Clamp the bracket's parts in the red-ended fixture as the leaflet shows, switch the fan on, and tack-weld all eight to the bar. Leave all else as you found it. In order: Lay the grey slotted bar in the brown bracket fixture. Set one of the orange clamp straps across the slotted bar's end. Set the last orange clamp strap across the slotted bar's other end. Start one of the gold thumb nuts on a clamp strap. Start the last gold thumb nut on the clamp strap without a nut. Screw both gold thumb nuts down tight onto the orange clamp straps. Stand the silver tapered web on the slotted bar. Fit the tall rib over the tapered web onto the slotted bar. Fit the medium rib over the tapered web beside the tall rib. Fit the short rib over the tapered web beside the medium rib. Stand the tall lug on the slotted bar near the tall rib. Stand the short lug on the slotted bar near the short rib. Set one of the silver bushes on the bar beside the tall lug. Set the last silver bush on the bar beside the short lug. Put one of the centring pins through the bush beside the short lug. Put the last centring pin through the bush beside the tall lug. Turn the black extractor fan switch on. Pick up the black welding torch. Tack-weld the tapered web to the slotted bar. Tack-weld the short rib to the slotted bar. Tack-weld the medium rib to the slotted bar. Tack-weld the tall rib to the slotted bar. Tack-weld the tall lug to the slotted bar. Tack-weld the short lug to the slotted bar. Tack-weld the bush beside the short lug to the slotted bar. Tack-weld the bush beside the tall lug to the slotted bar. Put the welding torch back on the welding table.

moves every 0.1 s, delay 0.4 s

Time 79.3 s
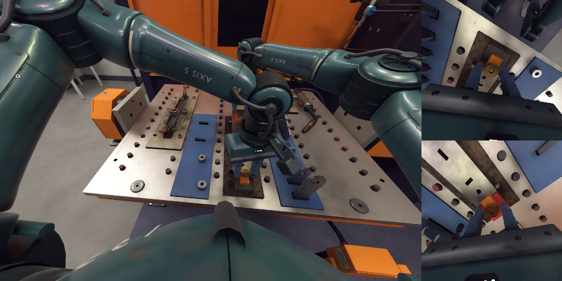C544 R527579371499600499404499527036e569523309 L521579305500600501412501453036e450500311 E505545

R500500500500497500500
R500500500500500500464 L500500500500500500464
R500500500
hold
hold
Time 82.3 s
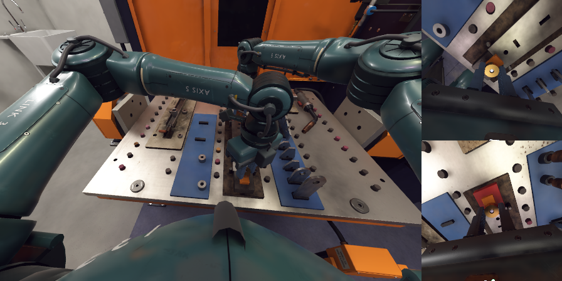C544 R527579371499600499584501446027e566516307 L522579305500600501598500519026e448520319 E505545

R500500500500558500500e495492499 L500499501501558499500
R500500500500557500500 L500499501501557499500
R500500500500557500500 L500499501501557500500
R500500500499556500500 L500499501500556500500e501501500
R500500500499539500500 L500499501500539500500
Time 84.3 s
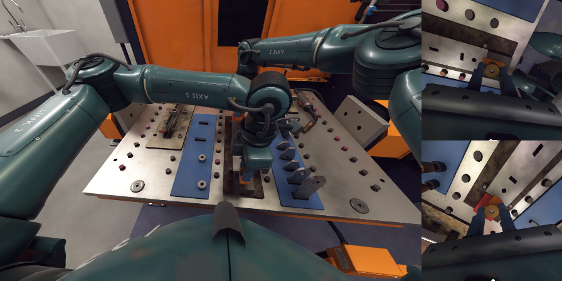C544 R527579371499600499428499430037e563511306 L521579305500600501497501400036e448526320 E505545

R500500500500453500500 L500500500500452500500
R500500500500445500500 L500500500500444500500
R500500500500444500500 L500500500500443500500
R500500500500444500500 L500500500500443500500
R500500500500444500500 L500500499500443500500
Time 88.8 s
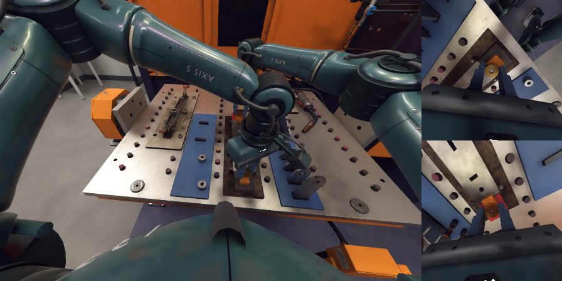C544 R527579371499600499424500565027e569523309 L522579305500600501401500484027e450502312 E505545

R500500500500557500500 L500500499500558499500
R500500500500556500500 L500500499500559499500e498511504
R500500500500556500500 L501500499500559500500
R500500500500556500500e498495499 L501500499500558500500
R500500500500556500500 L501500499500558500500
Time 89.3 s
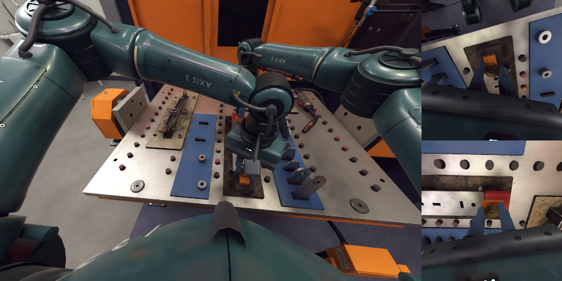C544 R527579371499600499516501599027e568521308 L522579305500600501436499577027e449510316 E505545

R500500499500556500500 L501500499500558500500
R500500499500556500500 L501500499499558500500
R500500499500556500500 L501500499499558500500
R500500499500557500500e497493499 L500500499500558500500
R500500499500557500500 L500500499500558500500
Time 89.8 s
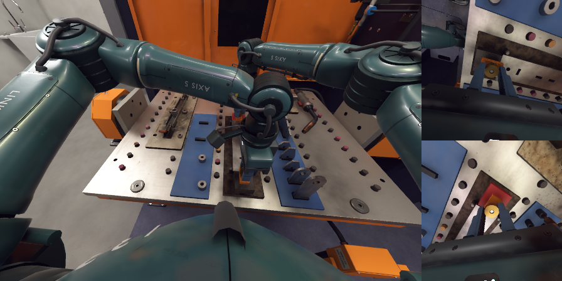C545 R527579371499600499592501539027e567519308 L522579305500600501533499594026e448516317 E505545

R500500499500556500500 L500500499500558500500e500505501
R500500500500551500500 L500500499500553500500
R500500500500537501500 L500500499500539500500
R500500500500496500500 L500500500500496500500
hold
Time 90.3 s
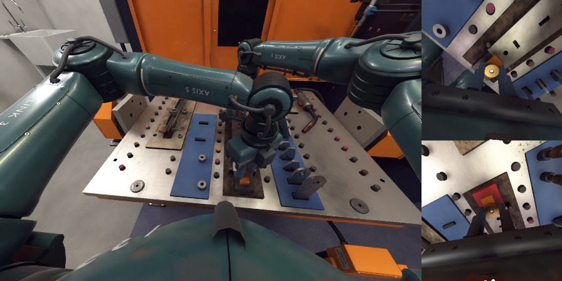C544 R527579371499600499587500451026e566516307 L522579305500600501595500530026e448520319 E505545

hold
hold
hold
R500500500500499500510
hold
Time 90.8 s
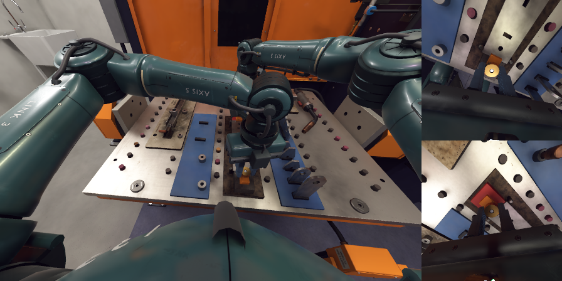C544 R527579371499600499579500439026e566516307 L522579305500600501599500515026e448521319 E505545

R500500500500500500500
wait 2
R500500500500493500500
R500500500500485500500
R500500500500481500500
R500500500500481500500
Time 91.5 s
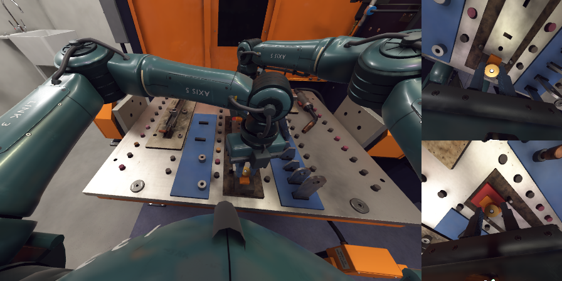C544 R527579371499600499579500439036e566516307 L522579305500600501599500515026e448521319 E505545

R500500500500480500500
R501500500500481500500
R501500500500487500500
hold
R500500500500499500500
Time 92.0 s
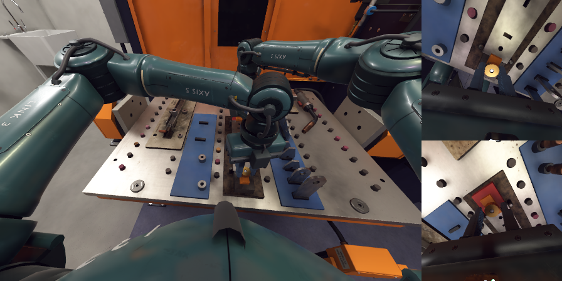C544 R527579371499600500593501463036e567517308 L522579305500600501599500515026e448521319 E505545

R500500500500500500464
hold
hold
hold
R500500501500501500500
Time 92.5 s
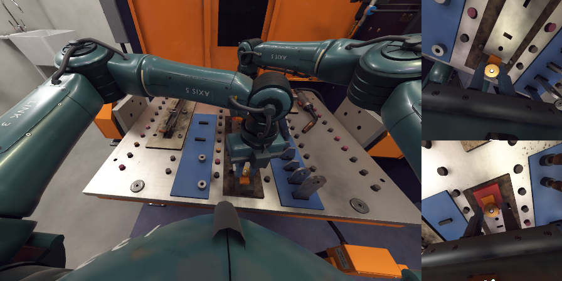C544 R527579371499600499598501478032e567517308 L522579305500600501599500516026e448521319 E505545

R500500501500516500500
R500500501500534500500
R500500500500493500500
hold
hold
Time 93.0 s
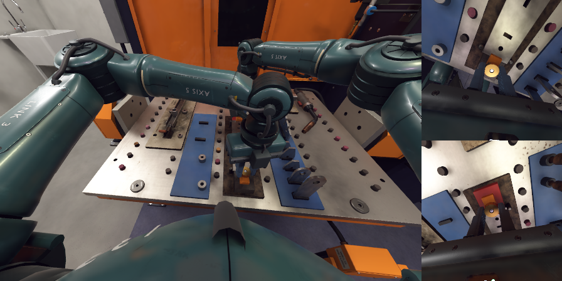C544 R527579371499600499596501471027e567517308 L522579305500600501599500516026e448521319 E505545

hold
hold
R500500499500510500500 L500500500500511500500
R500500499500521500500 L500500500500521500500
R500500500500526500500 L500500500500527500500
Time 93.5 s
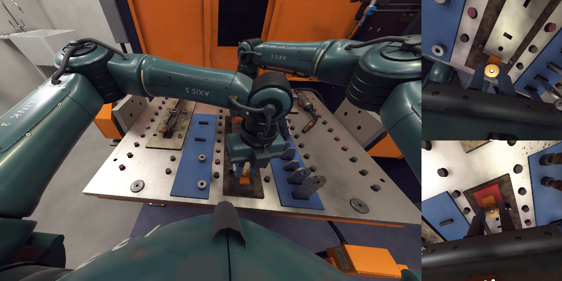C544 R527579371499600500597501477027e567518308 L522579305500600501599500516026e448521319 E505545

R500500501500526500500 L500500500500528500500
R500500501500527500500 L500500500500528500500
R501500501500526500500 L500500500500526500500
R501500500500517500500 L500500500500517500500
hold
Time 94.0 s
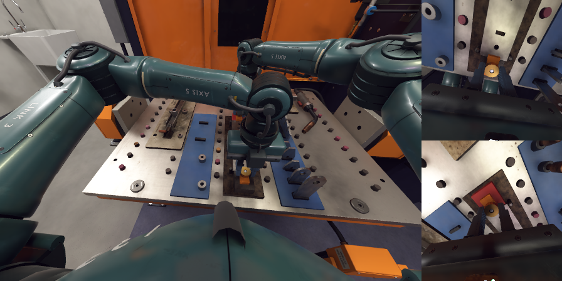C544 R527579371499600499585501447026e567517308 L522579305500600501599500483028e448522319 E505545

hold
hold
hold
hold
L500501499
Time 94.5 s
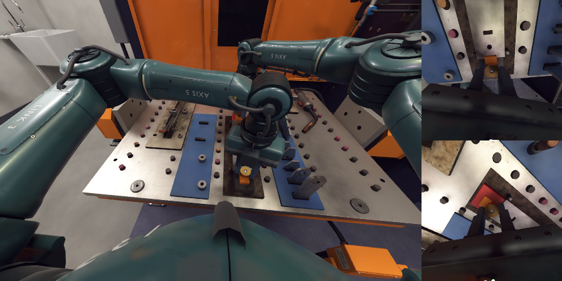C544 R527579371499600500570500429026e567516307 L522579305500600501591500460027e448523319 E505545

hold
hold
R500500500500501500516 L500501499500500500511
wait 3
R500500500
hold
R501494500 L499493501
R501482499500499500500 L497480502
